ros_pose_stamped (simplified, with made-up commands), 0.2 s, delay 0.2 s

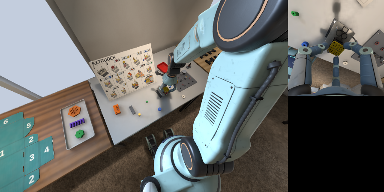R 355 -78 870, 0 0 -100, 23 -97 0, 46, tips 0 -31 147, 27 16 147, -27 16 147. Base. Head -17 61. Camera 38 190 1450, 46 -14 -88, -30 -95 0
pose: {position: {x: 0.3552, y: -0.0779, z: 0.8699}, orientation: {x: 0.993, y: 0.118, z: 0.000, w: 0.001}}
gripper: {position: 0.0459}
thumb: {thumb_x: 0.0000, thumb_y: -0.0306, thumb_z: 0.1465}
index: {index_x: 0.0269, index_y: 0.0158, index_z: 0.1465}
middle: {middle_x: -0.0269, middle_y: 0.0157, middle_z: 0.1468}
base: {forward: 0.0000, left: 0.0000, turn_left: 0.000}
head: {pan: -0.304, tilt: 1.066}

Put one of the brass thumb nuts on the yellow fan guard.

pose: {position: {x: 0.3825, y: -0.0991, z: 0.8963}, orientation: {x: 0.998, y: 0.059, z: -0.003, w: -0.015}}
gripper: {position: 0.0342}
thumb: {thumb_x: 0.0000, thumb_y: -0.0246, thumb_z: 0.1465}
index: {index_x: 0.0229, index_y: 0.0128, index_z: 0.1465}
middle: {middle_x: -0.0219, middle_y: 0.0127, middle_z: 0.1468}
